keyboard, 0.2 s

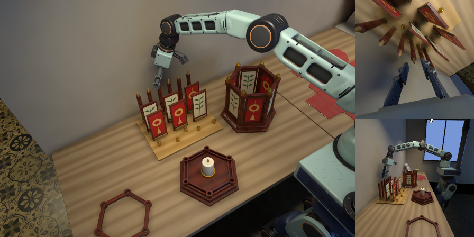R -162 764 898, -34 94 5, -15 0 -99, 41. Base. Camera 984, -7 75 66, 100 10 0

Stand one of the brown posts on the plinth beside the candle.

> a1 f24
